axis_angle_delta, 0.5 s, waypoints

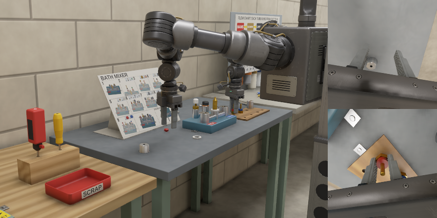R 510 -227 858, 0 -1 -100, 93 -37 1, 24. L 401 390 921, 0 0 -100, -98 19 -1, 56. Base. Camera -585 1430 1304, 68 -70 -22, -72 -70 1

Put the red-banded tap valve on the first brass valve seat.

right position: 0.0 7.7 7.6; rotation: 0.00 0.02 1.00 22.8; gripper: 1.4
left position: -0.1 0.0 0.0
base: 0.0 0.0 0.0
